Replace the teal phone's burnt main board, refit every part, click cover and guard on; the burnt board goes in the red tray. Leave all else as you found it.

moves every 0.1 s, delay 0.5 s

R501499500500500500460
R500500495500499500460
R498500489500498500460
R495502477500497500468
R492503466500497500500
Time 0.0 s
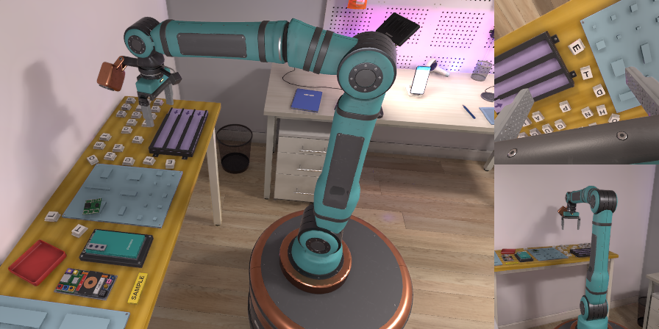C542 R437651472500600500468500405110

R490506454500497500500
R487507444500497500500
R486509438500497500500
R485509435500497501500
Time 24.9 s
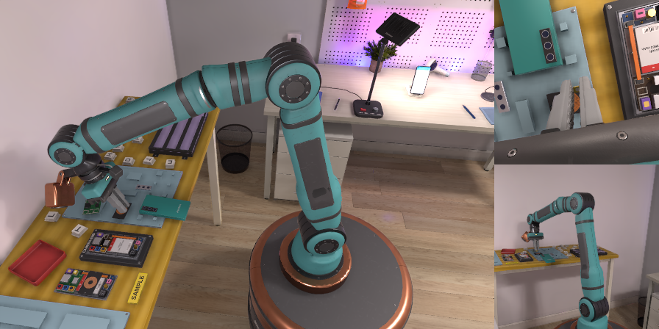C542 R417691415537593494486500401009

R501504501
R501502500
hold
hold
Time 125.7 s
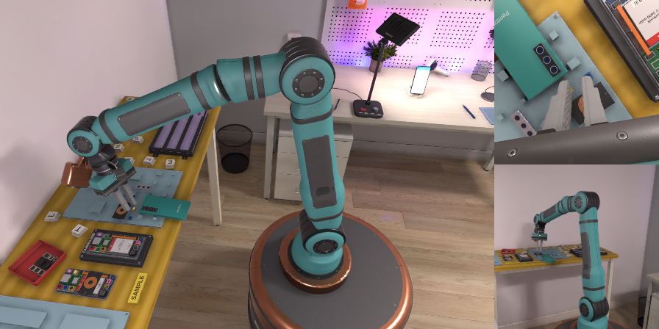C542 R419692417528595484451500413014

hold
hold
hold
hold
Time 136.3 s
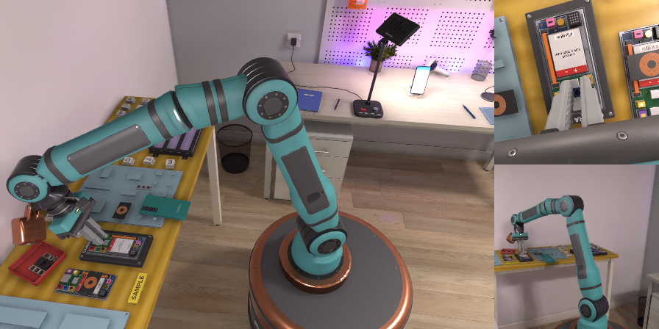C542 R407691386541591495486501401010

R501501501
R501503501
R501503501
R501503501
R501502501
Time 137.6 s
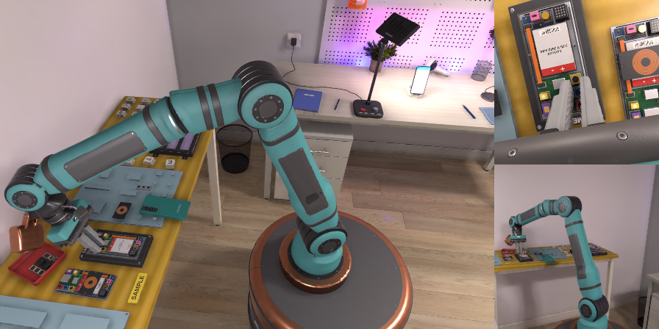C542 R406695384541591494486500401010

hold
R501496501
R501494501
R501492501
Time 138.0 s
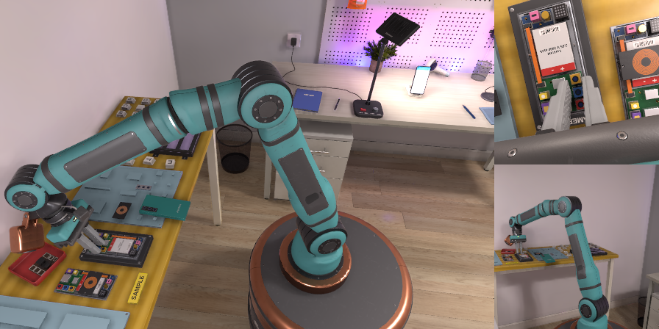C542 R406695384541591494486500401015

R502492500500500501500
R502494500501500508500
R504496499502500516500
R507498499503500522500
R509498498504500525485
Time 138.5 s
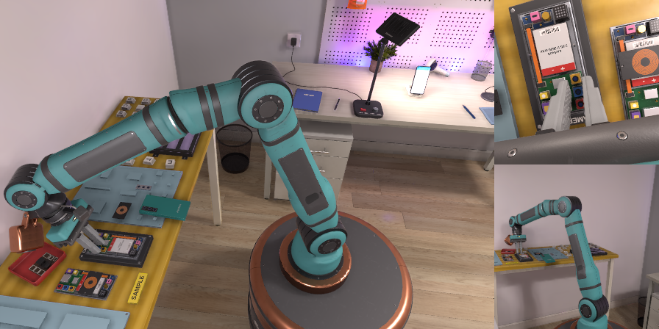C542 R406695384541591494486500401015

R508500498504500526500
R505501498504499525500
R503503500503500519500
R502505500
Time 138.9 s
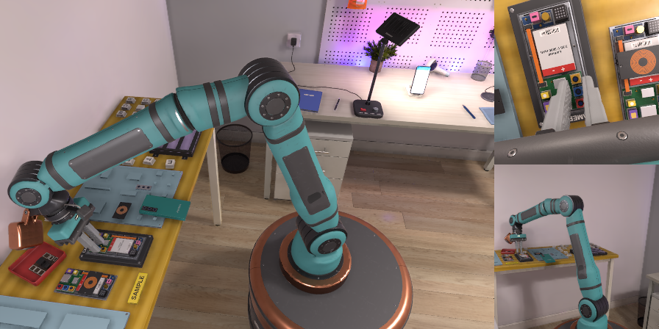C542 R406693384533594495486500401015

R501506501
R501507501
R501507502
R501508503
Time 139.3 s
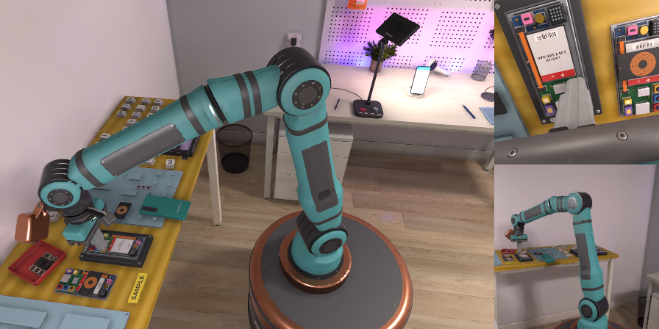C542 R408694383506600499487500401000

R500510502
R499511501
R500512499
R501513498
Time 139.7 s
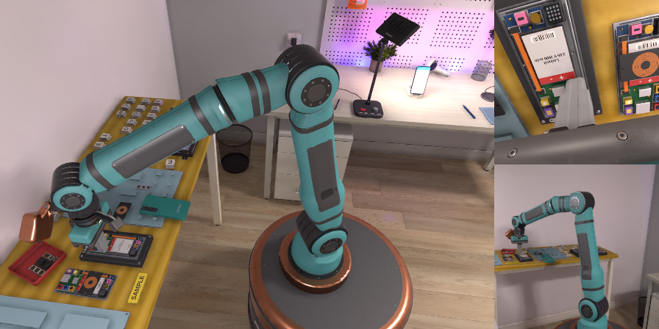C542 R408695383500600500486500401000

R502514499
R503515500
R502516501
R501517501
hold
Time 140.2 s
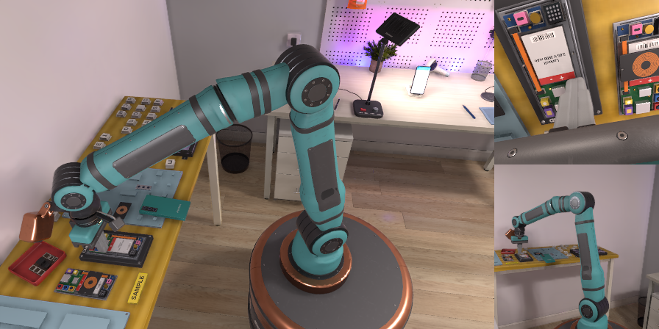C542 R408696383500600500486500401000

hold
R501509500
R501502500
R501498500
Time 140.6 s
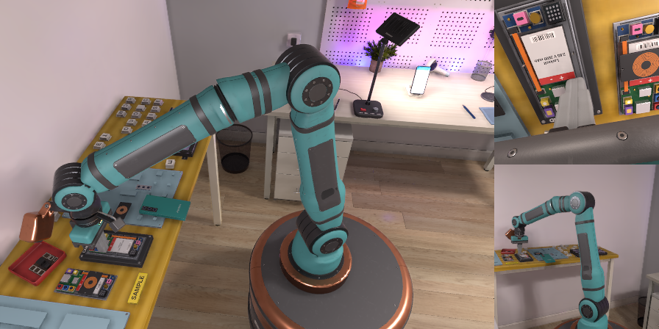C542 R408696383499600500486500401000

R501494500
R502492500
R501490501
R497492502
R492495502
R489498502
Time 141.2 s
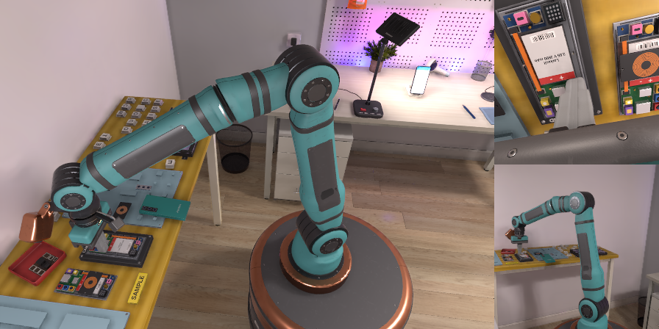C542 R408696383500600500486500401000

R489500502
R493503502
R497505501
R500506501
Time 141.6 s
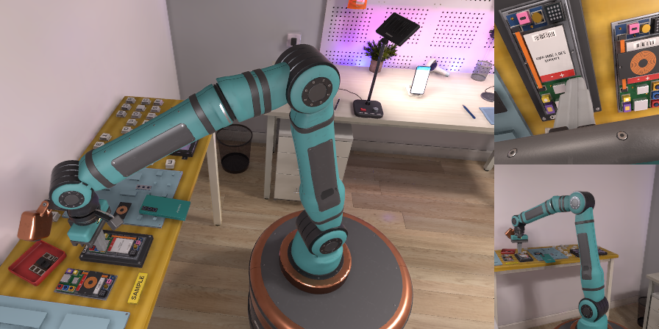C542 R408694383500600500486500401000

R501506501
R501507502
R501509502
R500511502
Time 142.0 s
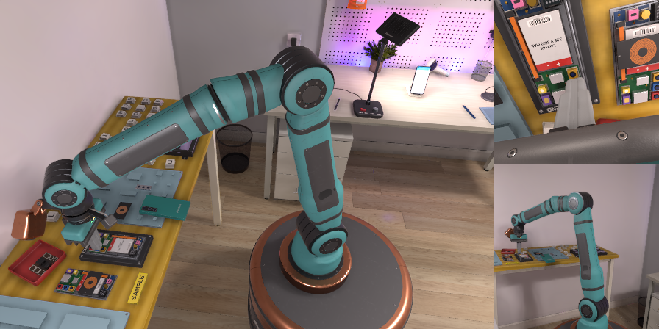C542 R404694384500600500486500401000

R499512500
R499512499
R500513498
R502514499
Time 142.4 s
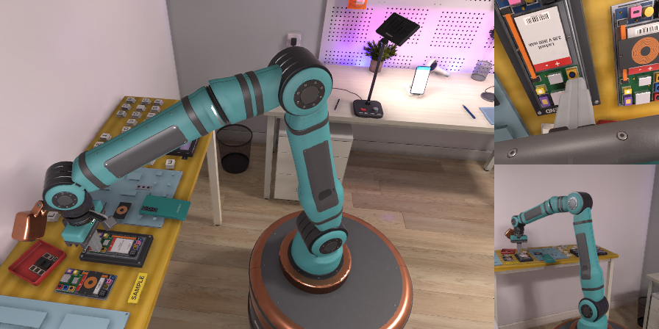C542 R404695384500600500486500401000

R503515500
R502516500
R501517501
hold
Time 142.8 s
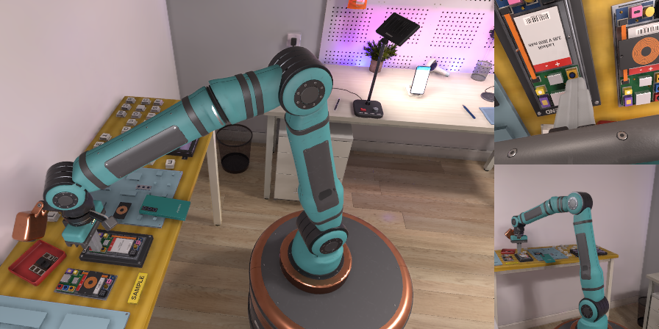C542 R404696384500600500486500401000

hold
R501509500
R501502500
R501497500
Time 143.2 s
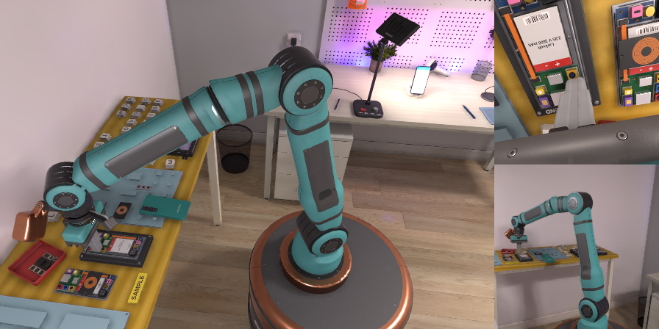C542 R404696384499600500486500401000

R501494500
R501492500
R501491501
R497492501
R491495502
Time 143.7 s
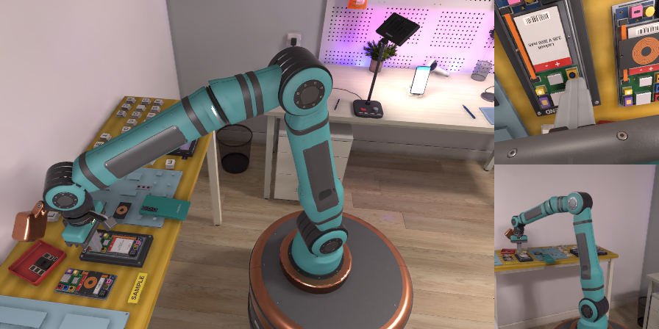C542 R404696384500600500486500401000

R487498502
R487500503
R491503502
R496505502
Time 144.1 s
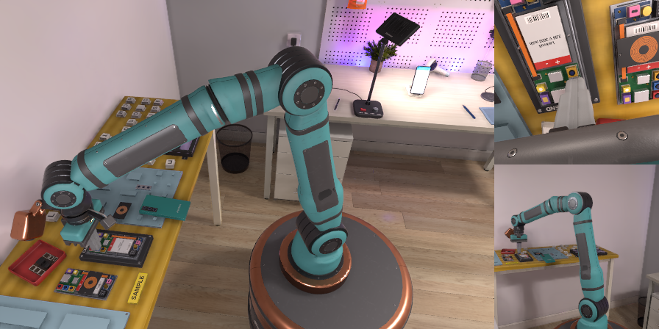C542 R404694384500600500486500401000

R499506501
R501506501
R501506502
R501508502
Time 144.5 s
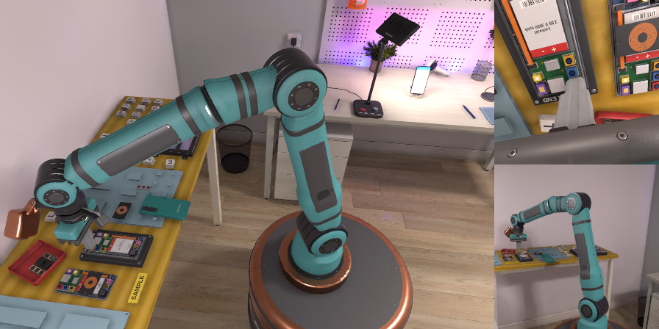C542 R400694384500600500486500401000

R500510502
R499511501
R500512499
R501513498
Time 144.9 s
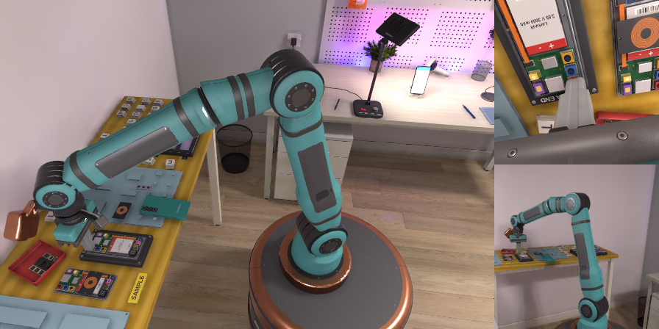C542 R399695384500600500486500401000

R502514499
R503515500
R503516501
R502517501
R501517501
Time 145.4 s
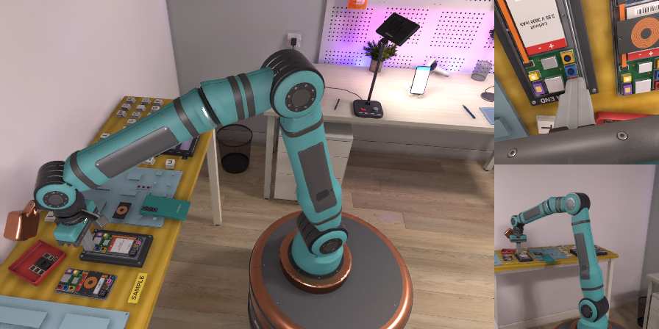C542 R399696384500600500486500401000

hold
hold
R501509500
R501502500
R501497500
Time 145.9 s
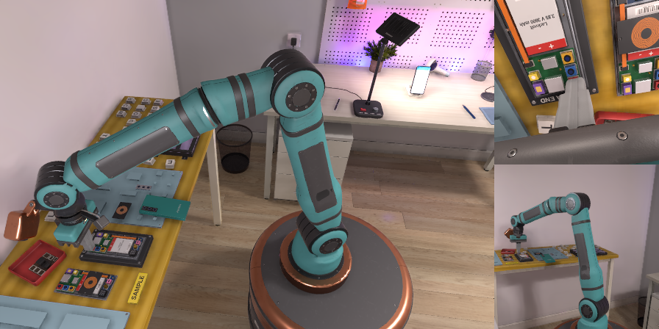C542 R399696384499600500486500401000

R501494500
R502491500
R502490502
R504492507
R504495514
R506497522
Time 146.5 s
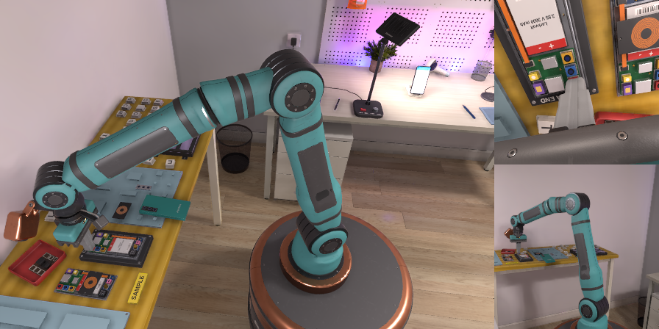C542 R399696384501600500486500401000

R508498528
R508499527
R507501522
R504503514
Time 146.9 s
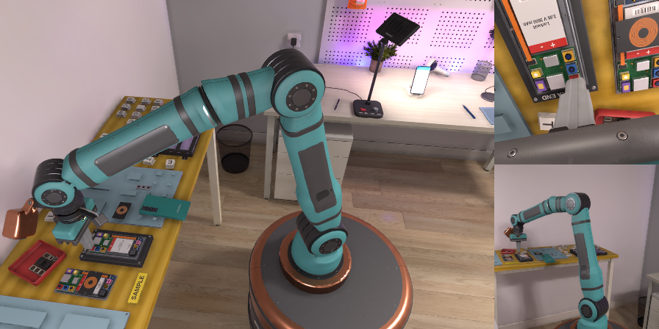C542 R399694385500600500486500401000

R503505507
R502506503
R501507501
R501507502
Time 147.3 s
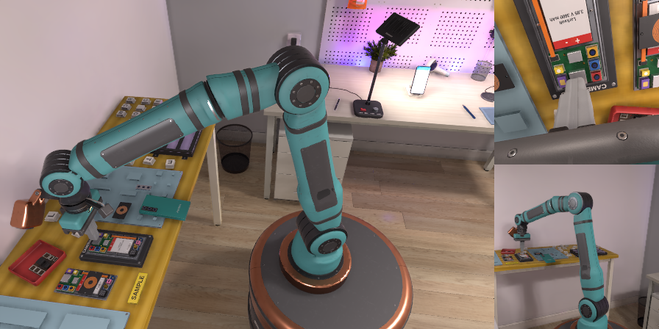C542 R401693392500600500486500401000

R501507502
R500510502
R499511501
R499512499
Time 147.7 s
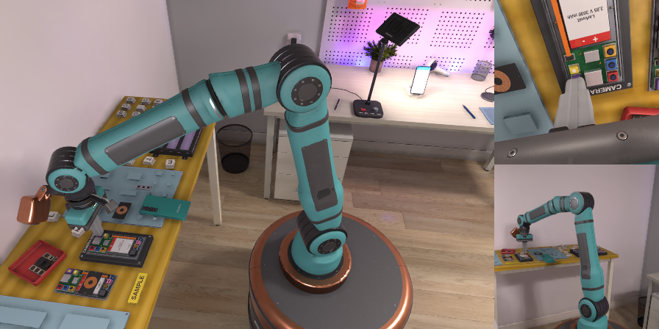C542 R402695396500600500486500401000

R500513498
R502514499
R503515500
R502516501
R501517501
hold
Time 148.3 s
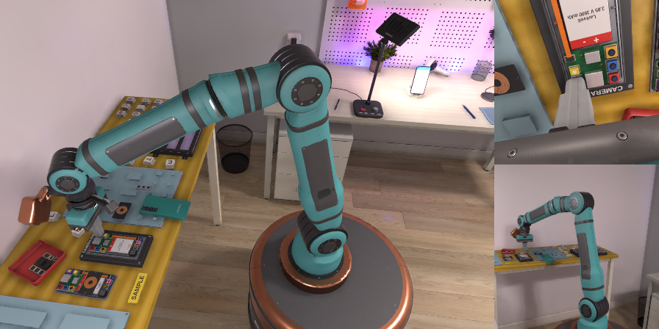C542 R402696396500600500486500401000

hold
R501509500
R501502500
R501498500
R501494500
